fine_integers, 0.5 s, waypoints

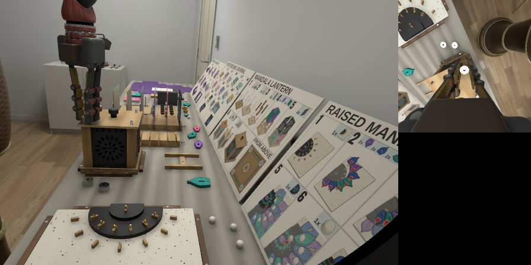R 473 51 162, 0 0 -100, -100 6 0, 22. Base. Camera 868 -489 359, -18 92 -34, 97 22 9
47311,5137,16222,21486,-22913,-12,2206,0,0,0

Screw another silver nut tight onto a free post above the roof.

47330,5208,16160,6492,-30724,-10,3223,8,-6,-1
